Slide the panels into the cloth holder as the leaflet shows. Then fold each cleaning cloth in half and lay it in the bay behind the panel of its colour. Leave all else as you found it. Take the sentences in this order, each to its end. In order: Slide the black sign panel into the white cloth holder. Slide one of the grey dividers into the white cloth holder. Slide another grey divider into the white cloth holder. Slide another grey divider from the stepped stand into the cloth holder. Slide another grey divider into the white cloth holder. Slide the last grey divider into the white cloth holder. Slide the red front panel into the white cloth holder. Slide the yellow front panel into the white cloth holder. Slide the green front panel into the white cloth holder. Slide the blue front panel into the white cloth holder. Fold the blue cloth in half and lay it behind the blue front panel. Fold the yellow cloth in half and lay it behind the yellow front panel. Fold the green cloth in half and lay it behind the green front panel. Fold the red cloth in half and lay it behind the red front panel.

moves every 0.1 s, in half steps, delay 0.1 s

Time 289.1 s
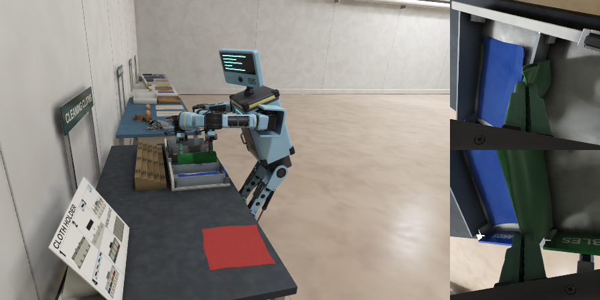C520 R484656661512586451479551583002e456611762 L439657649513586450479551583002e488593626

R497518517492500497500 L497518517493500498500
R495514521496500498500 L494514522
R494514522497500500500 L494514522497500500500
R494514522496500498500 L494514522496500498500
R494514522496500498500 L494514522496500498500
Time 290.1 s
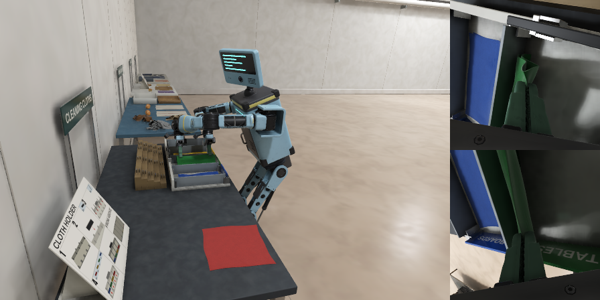C520 R480664673514581444480558579002e457619779 L436666661514582444480558579002e484599643

R495518521499500499500 L494518520
R495518521 L494516520
R495518521500500500500 L495518521
R495518521501500501500 L494518520501500501500
R494520520504500502500 L494520520504500502500
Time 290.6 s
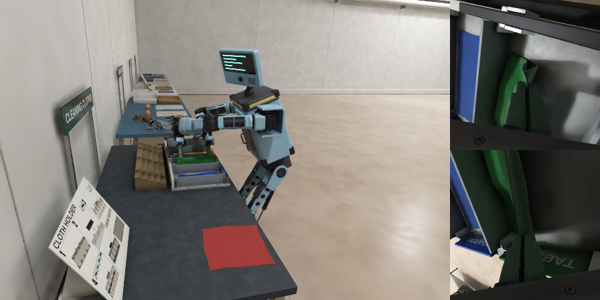C520 R479669678514581444480558579002e459621785 L434670667514582444480558579002e484604650

R494522520507500502500 L494522520507500502500
R495522521511500503500 L494524520511500503500
R494522520514500503500 L494522520514500503500
R495526518518500505500 L495524518520500506500
R497528517524500508500 L495528515524500508500
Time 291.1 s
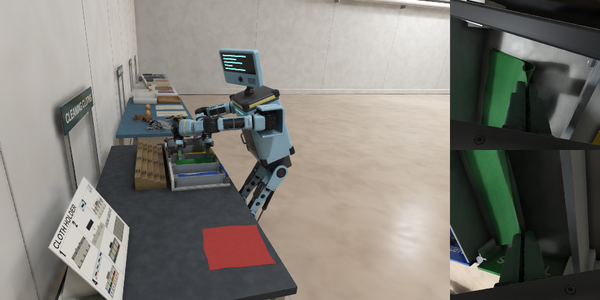C520 R478675684512588453478548585002e459621785 L433677672512588454478547585002e484607651

R495526513527500508500 L495526513525500506500
R496522510525500506500 L496522510522500506500
R498516507518500505500 L497516506518500505500
R500510506511500503500 L498510504511500503500
hold
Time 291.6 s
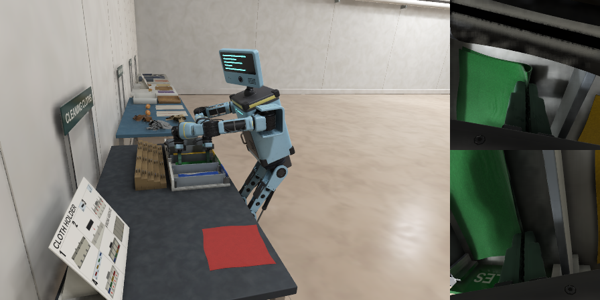C520 R477681686507595471476530592002e457619777 L432682674508595471476530592002e485609642

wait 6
R500500500 L499500499
hold
hold
L500500500
R500500500500500500512 L500500500500500500512
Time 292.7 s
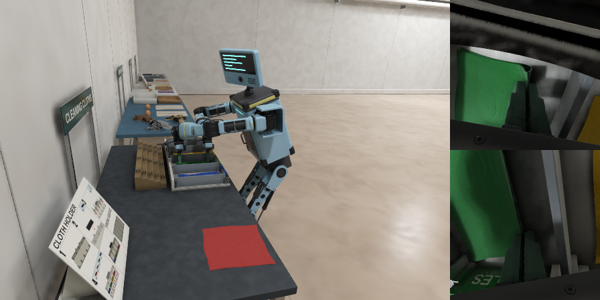C520 R477681686507596471476530593002e457619777 L432682674507595471476530592002e485609642

hold
hold
hold
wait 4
R500496503503500500500e497488497 L500496503503500500500
R498492504 L500492506504500502500
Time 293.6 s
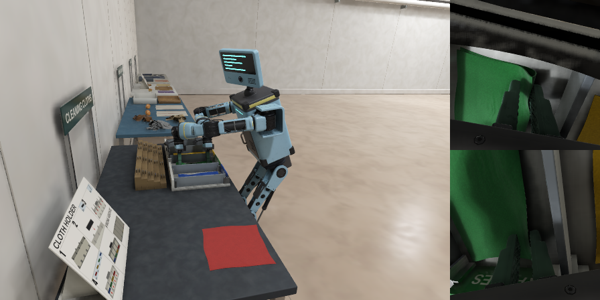C520 R477681686507596471476529593014e457618777 L432682674507595471476530592014e485609642

R498490504504500502500 L500490506506500503500
R500490506506500500500 L500492506506502500500
R500488506504500502500 L500490506506502500500
R500488506504500502500 L500490506504500502500
R500484503504500502500 L500484503504500502500
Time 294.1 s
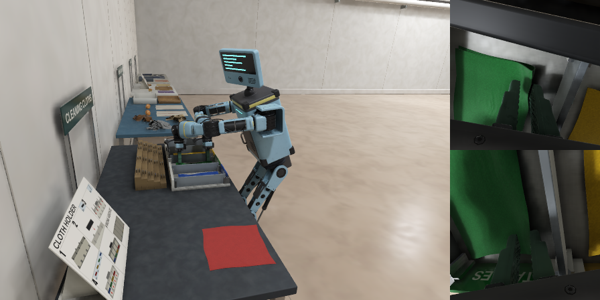C520 R477678688506597475476525594014e456615776 L432679676506597476477525594014e485608640

R500474503507500502500 L500474503506500500500
R500460503508500503500 L500460503507500502500
R499450501508500503500 L500448503510500502500
R499446499510500502500 L500444497511500503500e504468466
R500446494513500502500 L500446494511500503500e505468465
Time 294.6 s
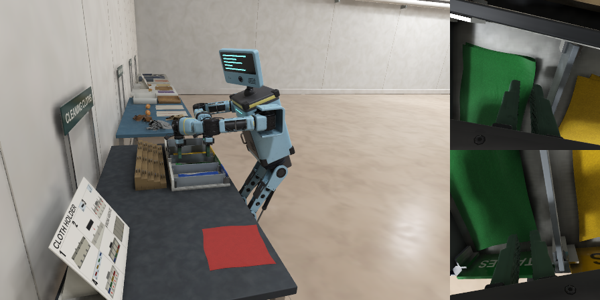C520 R477668689504598482476519595014e455607772 L432669677505598483476518595014e486602633

R502446487511500503500 L503448489511500503500e507472463
R505448482511500503500 L506448483510500502500
R506450480510500502500 L505448479510500502500
R505452479510500502500 L505450479510500502500
R505450479511500503500 L506450478511500503500
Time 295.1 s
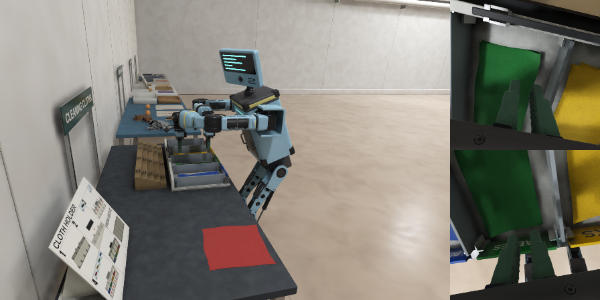C520 R478653685502600492476508597014e455597762 L433655673502600493476508597014e488595623

R505450479510500504500 L506452480510500502500
R503460483507500502500 L506460483507500502500
R503474489506500500500 L503472489506500500500
R502486496 L500486494503500500500
hold
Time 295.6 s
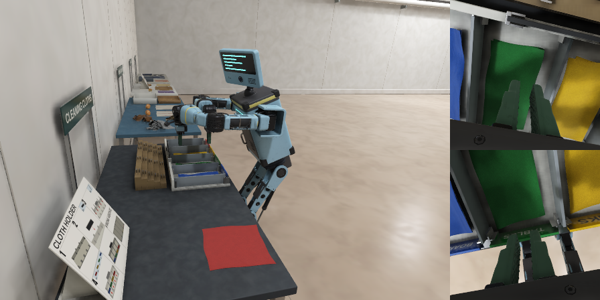C520 R479643680500600499475501597014e456591754 L434644668500600500476500597014e491592616

hold
hold
hold
B500502500
B500504500
B500506500
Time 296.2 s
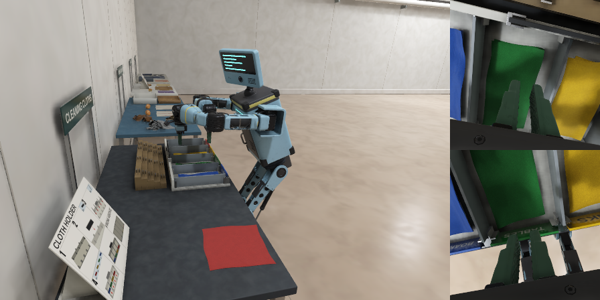C520 R479643680500600499475501597014e457591753 L434644668500600500476500597014e491592616

B499508500
B499510500
B499511500
B499513500
B499515500
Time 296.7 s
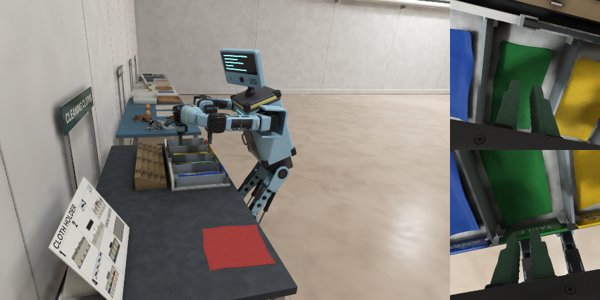C520 R481643674500600499475501597014e458591748 L436644662500600500476500597014e493592610

B499517500
B499519500
B498520501
B498522501
B498523500
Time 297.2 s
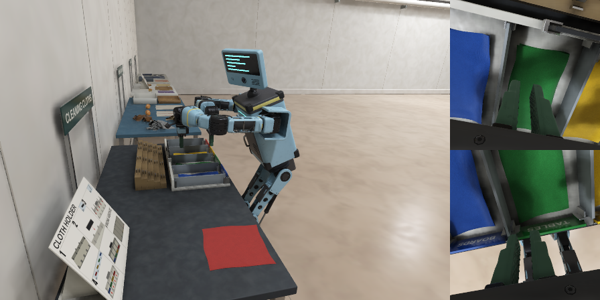C520 R484643664500600499475501597014e462591738 L439644652500600500476500597014e497592600

B498525500
B498527500
B498528500
B498529500
B498531500
